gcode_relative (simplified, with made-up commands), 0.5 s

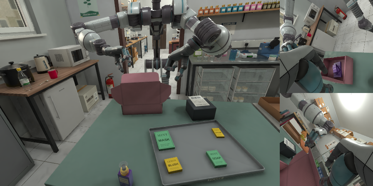R 670 -185 278, 63 35 -69, 19 79 58, 20, tips 21 30 153, 22 86 155, 9 54 92. L 716 76 228, 30 -29 -91, 69 72 -1, 20, tips 21 -30 154, 23 -86 155, 9 -55 93. Base. Camera 1409 -10 479, -89 -12 -45, -10 99 -7

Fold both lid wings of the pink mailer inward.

T1 G91 G1 X12.1 Y-22.3 Z-2.9 A-8.7 B0.0 C15.2 S20.1
